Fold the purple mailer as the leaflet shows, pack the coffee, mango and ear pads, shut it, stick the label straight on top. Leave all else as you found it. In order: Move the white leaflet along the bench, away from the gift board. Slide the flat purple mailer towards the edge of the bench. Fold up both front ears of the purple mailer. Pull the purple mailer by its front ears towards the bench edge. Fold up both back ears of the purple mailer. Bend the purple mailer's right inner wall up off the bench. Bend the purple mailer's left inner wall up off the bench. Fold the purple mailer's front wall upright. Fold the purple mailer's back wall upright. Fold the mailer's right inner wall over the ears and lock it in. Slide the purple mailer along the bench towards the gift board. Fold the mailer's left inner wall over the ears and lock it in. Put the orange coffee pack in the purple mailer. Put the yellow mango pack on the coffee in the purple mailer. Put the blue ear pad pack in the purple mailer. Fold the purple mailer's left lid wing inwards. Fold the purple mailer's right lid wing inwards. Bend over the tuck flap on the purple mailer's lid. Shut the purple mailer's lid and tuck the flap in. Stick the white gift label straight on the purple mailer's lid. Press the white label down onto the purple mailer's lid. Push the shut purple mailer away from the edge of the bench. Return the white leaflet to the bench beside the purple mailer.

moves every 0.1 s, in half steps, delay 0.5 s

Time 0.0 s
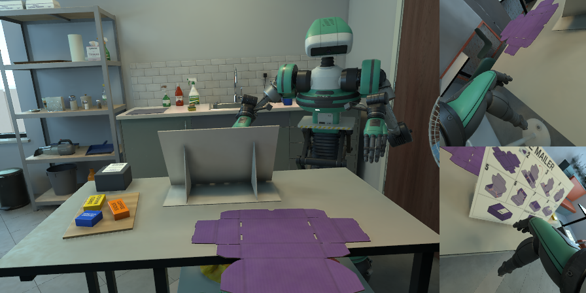C515 R525582561500600499455499411096t515488623i521606624m504606625r487607622l472604602e534565662 L638581513501600500545500589096t515512623i521394624m504394625r487393622l472396602e704580578

hold
R500492500 L500492500
R500474500e507484498 L500474500e500478500
R500458500e511466498 L500458500e503458503
R500450502e512456501 L501452502e505448505
R501462502500500500500e514462501 L501462504500500500500e504454509
R500474500e514470501 L500474500e504462509
Re510488500 Le503480505
R500504500
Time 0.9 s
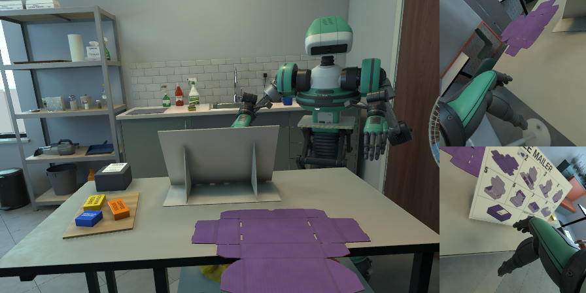C515 R525578561500600499455499411096t515488623i521606624m504606625r487607622l472604602e534564662 L638577512500600500545500589096t515512623i521394624m504394625r487393622l472396602e703578578

hold
L500498500
hold
hold
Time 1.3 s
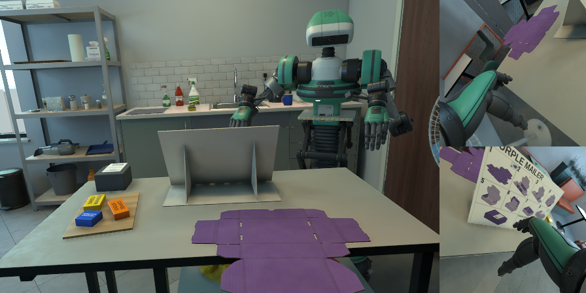C515 R525570561500600499455499411096t515488623i521606624m504606625r487607622l472604602e537555662 L638570513500600500545500589096t515512623i521394624m504394625r487393622l472396602e704568579

Ri499500500m500493500r500499500 L500498500
Ri497500500m500467494r500480501l501492504
Ri495500500m501445473r501448487l503463506
Rm502451457r502438457l507439486
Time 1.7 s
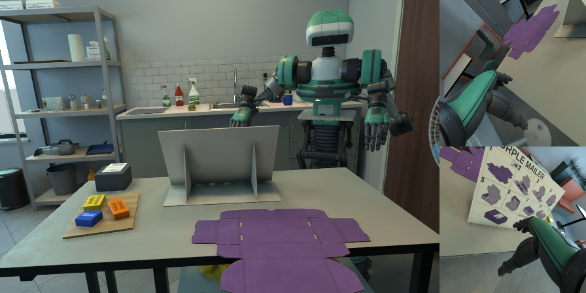C515 R525571561500600499455499411096t515488623i521606624m504606625r487607622l472604602e538556662 L638571513500600500545500589096t515512623i521394624m504394625r487393622l472396602e704568579

Ri497500500m502474462r502460448l506448460
Rr502488463l504475456
Rm500497492r501499488l500497472
Rm500500494r500500498l500500492
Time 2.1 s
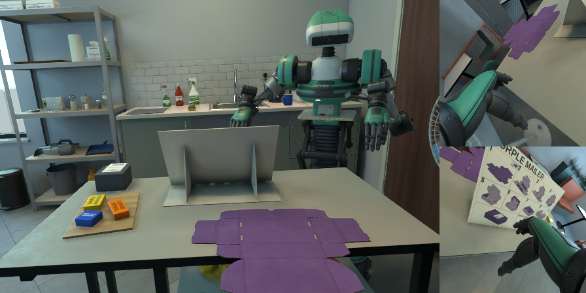C515 R525571561500600499455499411091t515488623i519606624m504582622r487592623l472598605e538556662 L638571513500600500545500589096t515512623i521394624m504394625r487393622l472396602e704568579

R501498504500498500500t500502501i500495502m500500496r500500497l500501496 L494496501502500499500t500498501i500502501m500503500r500503500l500502501
R504494528494486501500t500505501 L465482510507500498500t500495502i500503501m500502500
R505490555485474503500t500507501i500494501 L432464519512498495500t500499500i500502500m500502500l500501500
R507488567481468502500t500507501i500495500 L414456523514496493500t500497501i500503501r500503500l500502501
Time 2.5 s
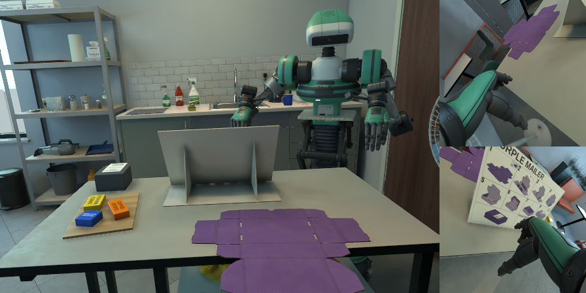C515 R525571561500600499455499411072t515488623i515605624m506544579r490540570l479538566e538556662 L638571513500600500545500589096t515512623i521394624m504394625r487393622l472396602e704568579

R506488569481468502500t500507501i500494500 L412454524516498492500t500488503i500505502m500503501r500506500l500504502
R509488566483468502500t500509500i500495500 L414456523516498492500t500497500i500504500m500502500r500502500l500499500
R511486564483466502500i500493498 L417456521516498494500t500498500i500504500m500504500r500505500l500501501e428446456
R509486566483466502500i500490490 L416458523514498493500t500502499i500502499m500504500r500505500l500505502e447432448
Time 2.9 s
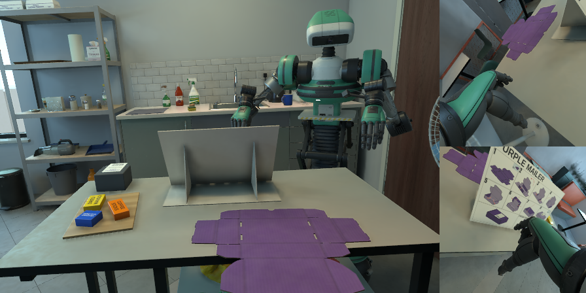C515 R525570565499600496461496408067t515491624i515601625m506543574r490540567l478539560e537555665 L633568514502600504545496589096t515509624i521397625m504396625r487396622l472398603e701567577

R507488565483468502500t500502497i500494493 L416458523514498493500t500499500i500503500m500506500l501508504e450422451
R505488567481468502500t500506492i500493487 L416458523516496494500t500498500i500504500r500505500e446418458
R504488563483470502500t501511483i500496492 L415456521515496495500t500495500i500504500m500504500r500505500l500505502e444412466
R503494540489482502500t500509485i500496493 L415458521515498495500t500492500i500504500m500505500r500505500e442410476
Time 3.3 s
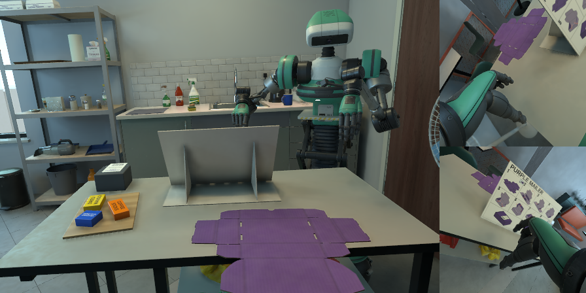C515 R527567579500598482484482403051t515502626i515593625m506543574r490540567l478539560e539553688 L614559519507598516542482589088t515503625i521402626m504398626r488400622l472398604e681560568

Rt499503492i500498496 L415458521515498495500t500491499i500504500m500507500r500505500l500504501e437406489
R500500500500498498500t499500501i500498499 L417460521516496494500i500504500m500505500r500505500l500503501e434400501
Rt500504500i501495498m500500498r500501498l501500498 L417460521514496493500t500498500i500504500m500505500r500505500l500505501e431396514
Rt500501498i500500499m500501500r500500499l501500500 L424462519514498495500t500496500i500504500m500505500r500504500e433400529
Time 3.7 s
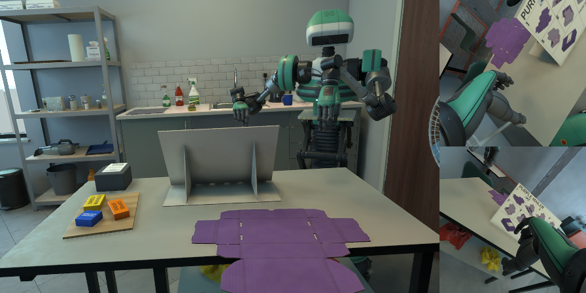C515 R528564593503595468508468405038t516509620i515580613m506543574r490540567l478539560e549553703 L596550525513595527539470587081t515502625i521406626m504405625r488407622l472406607e669543557

Ri500501500m500500501 L432466517511498496500i500504500m500505500r500503500l500503500e430408545
Rm500500501r500500501l500500501 L447472514509498498500i500504500m500504500e438424553
L471486508t500494500i500504500
Lt499500500i500501500
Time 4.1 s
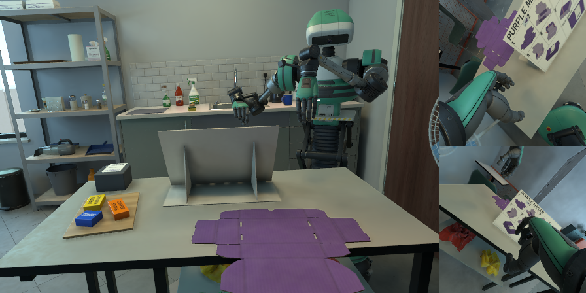C515 R528564596504594466513465407031t515515609i516577608m506543574r490540566l478539560e553555706 L578541530517591539535458584066t515492624i521412626m504411626r488414622l472411609e655522554

hold
Lt500502500
hold
R500500502
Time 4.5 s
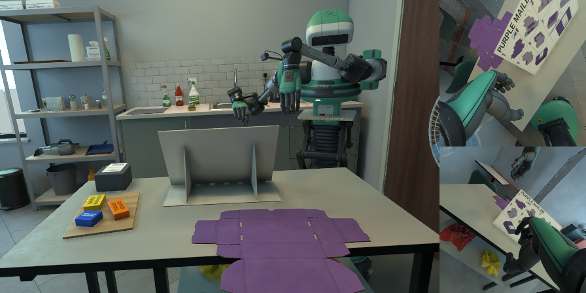C515 R528564596505594466513466407030t516516607i516577608m506544575r490540566l479539559e553555706 L565534533520586546532450580057t515489624i521417626m504417626r488417622l472415609e640502563

Li500501500
hold
B502497502
B505491505
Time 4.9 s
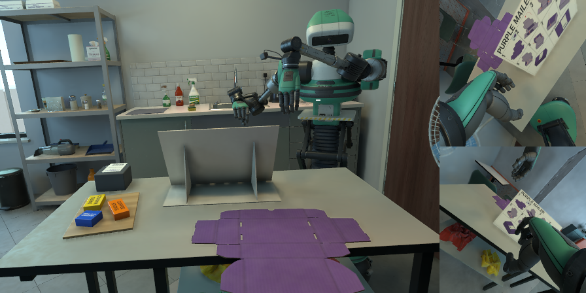C515 R528564596505594466513466407030t516516607i516577608m506544574r490540566l479539560e553555706 L565534533519587546532450580056t515488625i521417626m504418626r488417622l472415609e639501565

B509483509
B513475513
B517468517
B521462520
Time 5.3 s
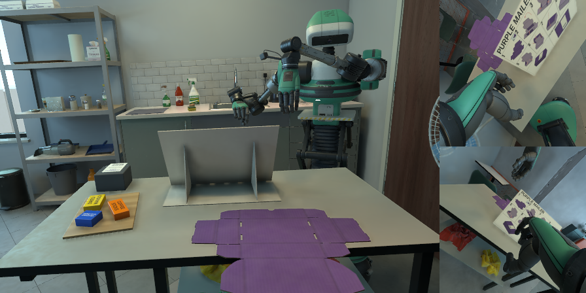C515 R528564596505594466513466407030t516516607i516577608m506544574r490540566l479539560e553555706 L565534533519587546532450580056t515488625i521418626m504418626r488417622l472415609e639501565

B524457523
B527452526
B530447529
B532443531
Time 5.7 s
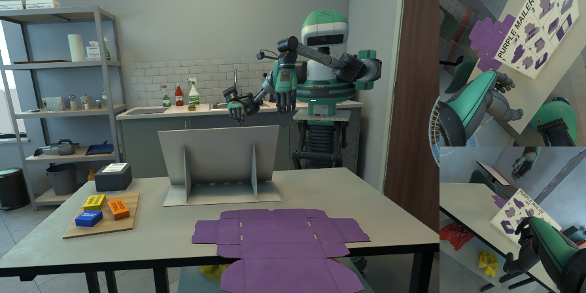C515 R521564592505594466516466407030t516516607i516577608m506544574r490540566l479539560e544555703 L559534530517587547530450581056t515488625i521418626m504418626r488417622l472415609e633501564

B533441532
B534439533
B535439534
B535439534
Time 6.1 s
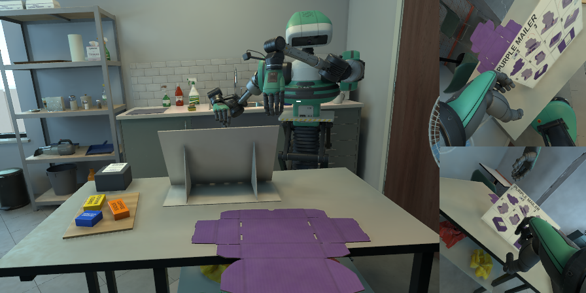C515 R503564582508594467523466409030t516516607i516577608m506544574r490540566l479539560e519555695 L546534523514587548524450583056t515488625i521418626m504418626r488417622l472415609e618501563

B534440532
B532442531
B530446530
B528450528
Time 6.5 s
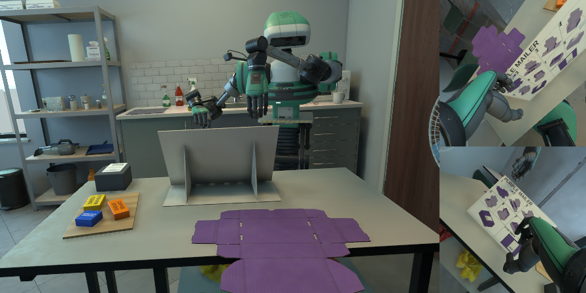C515 R480564567511594467532466412030t516516607i516577608m506544574r490540566l479539560e486555681 L529534513509587549516450585056t515488625i521418626m504418626r488417622l472415609e597501559

B526454524
B522460521
B519466519
B515473515
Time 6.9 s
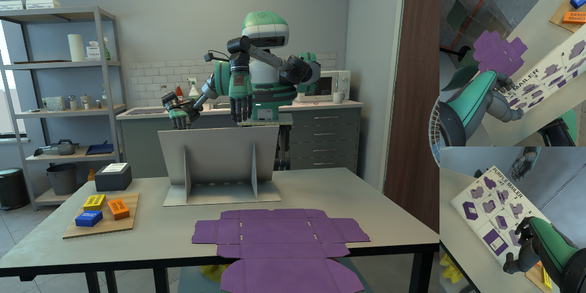C515 R459564549515594469540466415030t516516607i516577608m506544574r490540566l479539560e454555664 L513534500505587550507450586056t515488625i521418626m504418626r488417622l472415609e577501553

B511480511
B506487507
hold
hold
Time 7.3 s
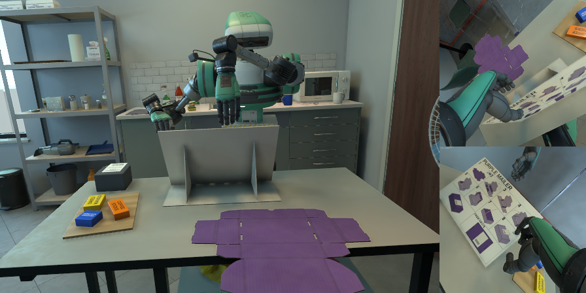C515 R445564535517594470546466418030t516516607i516577608m506544574r490540566l479539560e431555648 L502534489501587550501450587056t515488625i521418626m504418626r488417622l472415609e561501547

hold
hold
hold
hold
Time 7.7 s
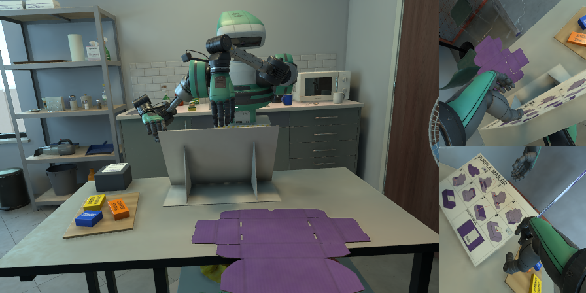C515 R440564529518594471548466420030t516516607i516577608m506544574r490540566l479539560e420555640 L498534485500587550498450587056t515488625i521418626m504418626r488417622l472415609e554501543

hold
hold
hold
L500512508t500499500m500501500r500503500l500503500
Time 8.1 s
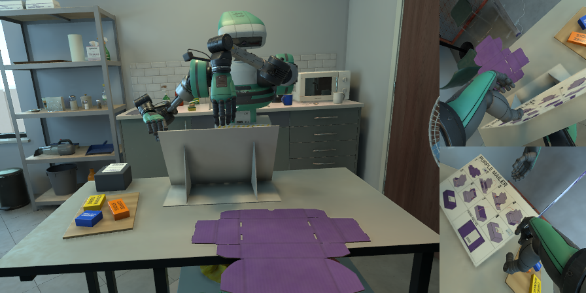C515 R440564529517594470548466420030t516516607i516577608m506544574r490540566l479539560e420555640 L499534486499587550498450587056t515488625i521418626m504418626r488417622l472415609e554501544

L498526516t500492499i500504499m500502499r500506500l500506500e529524489
L499530520t500498500i500502500m500502500r500502500l500501500e536520486
L499530520t500496500i500505500m500505500r500505500l500504500e533516489
L499530520t500496500i500505500r500505500l500504500e529514492
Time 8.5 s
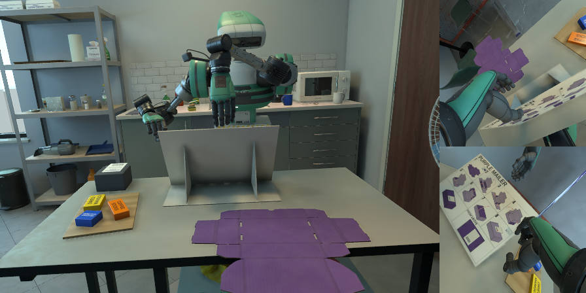C515 R440564529518594470548466420030t516516607i516577608m506544574r490540566l479539560e420555640 L499534485499587550498450587056t515488625i521418626m504418626r488417622l472415609e554501543

L497528520t500496500i500505500m500505500e524508493
L498528518t500496500i500505500m500505500r500505500l500504500e522506495
L500530518t500497500i500505500m500505500r500505500l500504500e524508495
L500530518t500496500i500505500m500505500r500505500l500505500e521514497
